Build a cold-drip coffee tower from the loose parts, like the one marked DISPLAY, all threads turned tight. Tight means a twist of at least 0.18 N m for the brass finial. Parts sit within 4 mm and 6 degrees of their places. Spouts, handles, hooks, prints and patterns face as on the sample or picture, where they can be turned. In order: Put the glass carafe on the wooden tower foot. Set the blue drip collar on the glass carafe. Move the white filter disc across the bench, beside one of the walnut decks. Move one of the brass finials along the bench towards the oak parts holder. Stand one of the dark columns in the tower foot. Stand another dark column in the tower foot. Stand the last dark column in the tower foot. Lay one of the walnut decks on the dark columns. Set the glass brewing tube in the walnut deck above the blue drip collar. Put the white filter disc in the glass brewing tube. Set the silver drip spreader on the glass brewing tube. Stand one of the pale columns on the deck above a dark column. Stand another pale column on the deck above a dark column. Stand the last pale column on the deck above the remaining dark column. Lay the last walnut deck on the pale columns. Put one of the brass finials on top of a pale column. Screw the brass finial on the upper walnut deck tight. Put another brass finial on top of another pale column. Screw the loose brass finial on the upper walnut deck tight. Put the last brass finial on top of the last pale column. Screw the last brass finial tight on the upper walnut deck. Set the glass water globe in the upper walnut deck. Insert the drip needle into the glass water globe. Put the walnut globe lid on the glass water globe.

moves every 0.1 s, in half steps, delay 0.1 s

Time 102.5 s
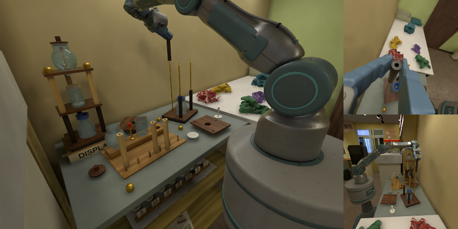C524 R498493506566556550561499421020e521466404

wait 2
R503498497
R503502497
R503504497
R503506497
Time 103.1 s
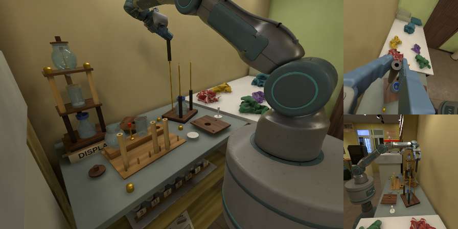C524 R498493506566556550561499421020e521466404

R503506497
R503506497
R503506497
R504506499
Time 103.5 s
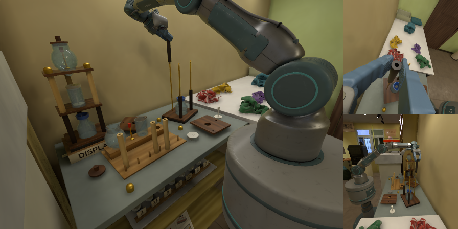C524 R498495506566556550561499421020e521466404

R504506499
R503506497
R505506497
R503504497
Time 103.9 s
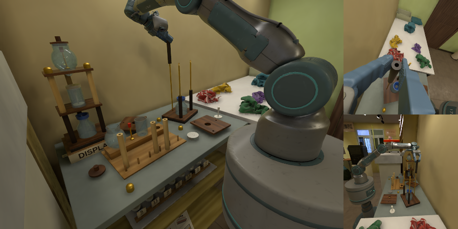C524 R498497506566556550561499421020e521466404

R503506497
R504508499
hold
R504498499500500500500
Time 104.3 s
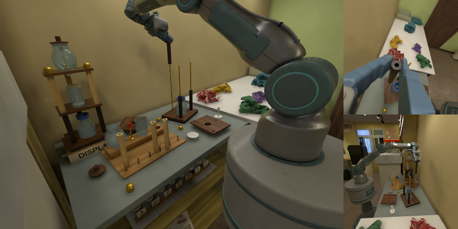C524 R498497506566556551561500421020e521465403

hold
hold
hold
hold
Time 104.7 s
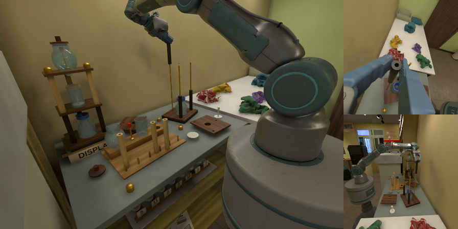C524 R498498506566556551561500421020e521465403

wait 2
R503498497
R503498495
R505498495
R506498499498500500500
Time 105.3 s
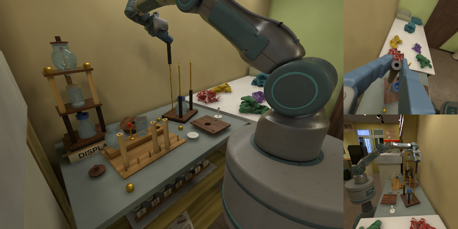C524 R498498506566556551561500421020e521465403

R506498501
R505498503
R502498501
R500498500
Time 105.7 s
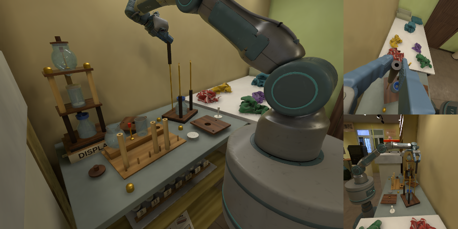C524 R499498506565557550561500421020e521465404

R499498496
R501496494
R502496493
R506498492
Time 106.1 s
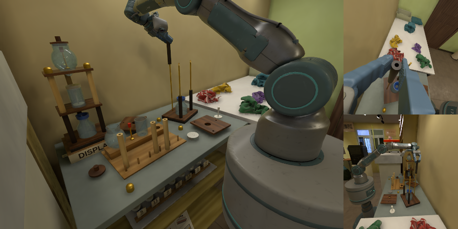C524 R498498506566556550561499421020e521466404

R507500494
R506500499
R504502499
R504502499
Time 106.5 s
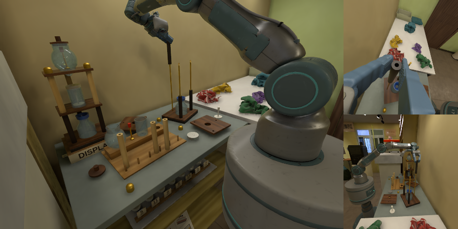C524 R498498505566556551561500421020e521465403

hold
hold
R503518497
R503542497
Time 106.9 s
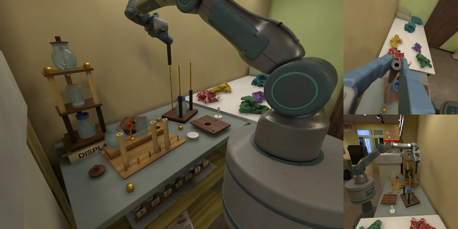C524 R498499506566556550561500421020e521465403

R504566499
R504578499
R503586497
R503588497
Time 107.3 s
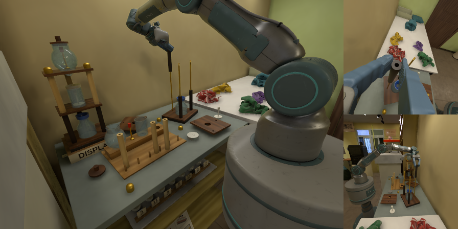C524 R498509506566556550561500421020e521466404

R503588497
R503588497
R503588497
R503588497
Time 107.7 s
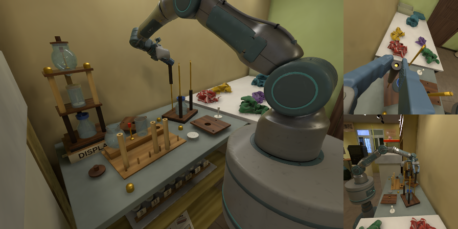C524 R499531506566556551561500421020e519469406

R503588497
R503588497
R503588497
R503586497
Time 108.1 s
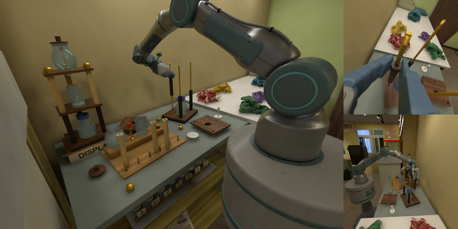C524 R499548506566556550561500421020e516476409

R503584497
R503576497
R503558497
R503538497
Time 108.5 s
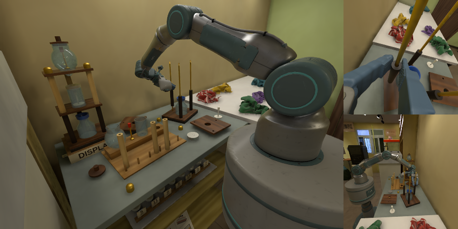C524 R499569505566556550561500421020e513485412

R503524497
R503516497
R503506497
hold
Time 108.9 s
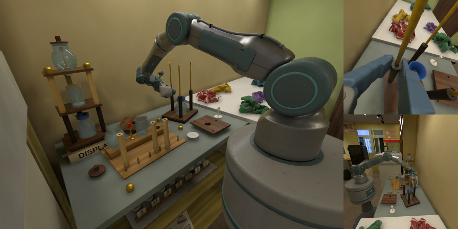C524 R499576505566556550561500421020e512488413

hold
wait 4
R503496497500500500514
hold
R503496497
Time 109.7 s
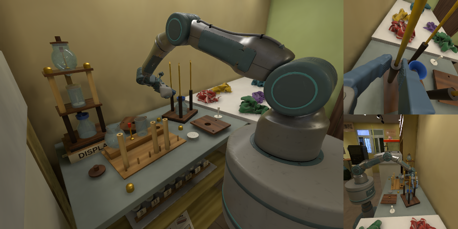C524 R499576505566556550561500421023e512489414

hold
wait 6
R502496500
hold
hold
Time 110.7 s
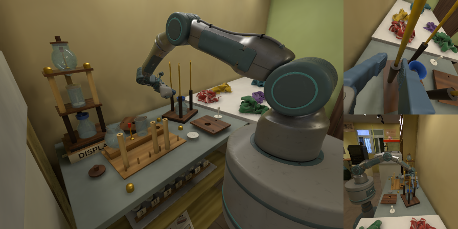C524 R499576505565556550561500421034e512489413

R498492492
R492486483
R477474475
R468466469
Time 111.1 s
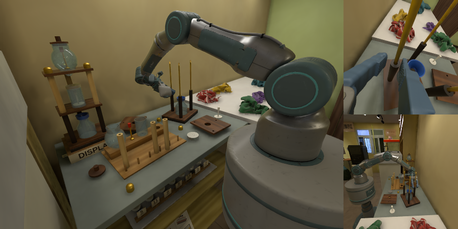C524 R497575503566556550561499421034e512488413

R470468468493494498500
R481476465483486496500
R498486443466474494500
R516492414448464490500
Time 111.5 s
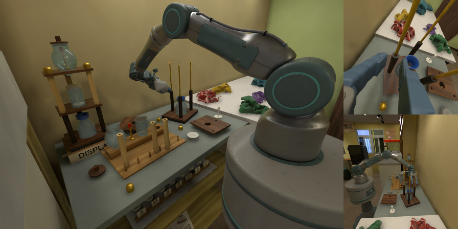C524 R491569496563559550567491426034e510483408

R537500390437458487500
R553506380433458486511
R572516383433458486500
R590524396435458487540
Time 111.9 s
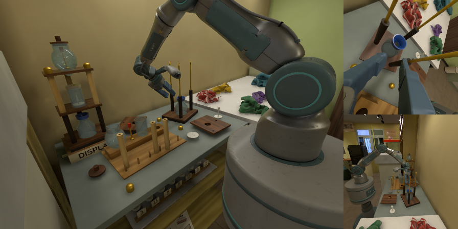C524 R498570476557572540581461456035e517465399

R607532414439462488538
R617538432442464490500
R622542445441466494500
R625542457442470498500
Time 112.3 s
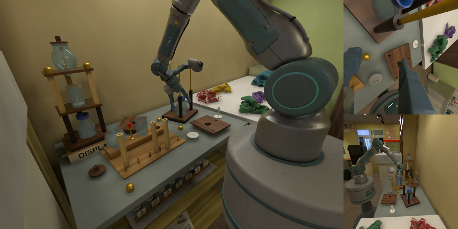C524 R519576457554581522583444503083e528454396

R628542475441478502500
R628544493439486505500
R621544514438492507500
R609542523438496507500
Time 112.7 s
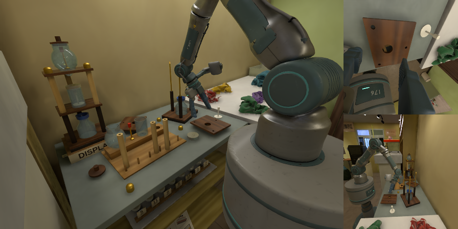C524 R545586452551586494580456541083e541454406

R586536522441496504500
R560530516447496503500
R531520507461496501500
R513510501477498499500
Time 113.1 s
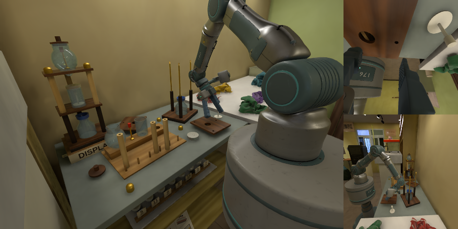C524 R565595457547576455580484558083e551471425

R501502498491498498500
hold
hold
hold
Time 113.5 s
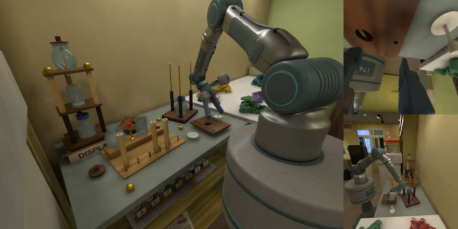C524 R565596457548572451579488560083e552477429

hold
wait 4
R500514498
R498530499
R498538500
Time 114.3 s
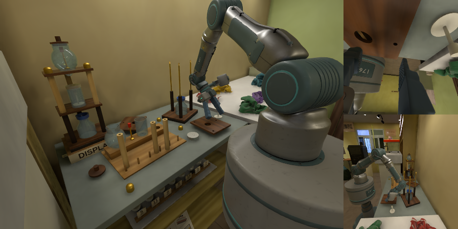C524 R565598457548572451579488560083e551477430

R500534500
R501526498
R500518498500500500497
R497510497
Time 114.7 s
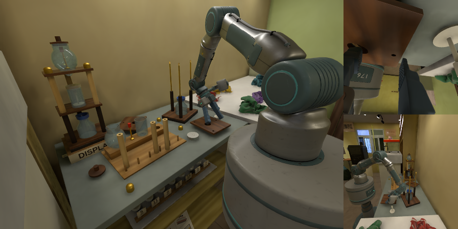C524 R565605457549572451579488560083e551483432

R497502495
R497496495
hold
R500498498
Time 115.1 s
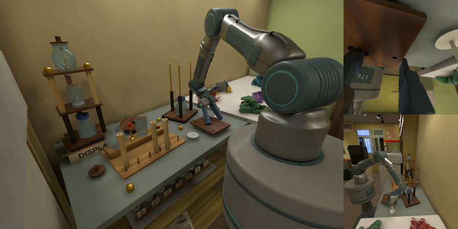C524 R564606457549572451579488560080e550484433

R500498498500500502478
hold
R501498498
hold
hold
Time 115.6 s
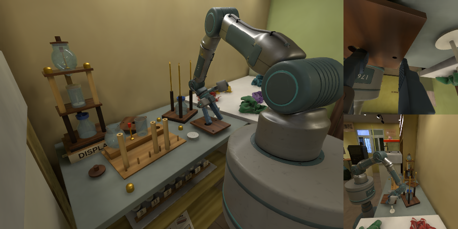C524 R564606457548573451579488560072e550483433

hold
hold
hold
R501480498
R502460500
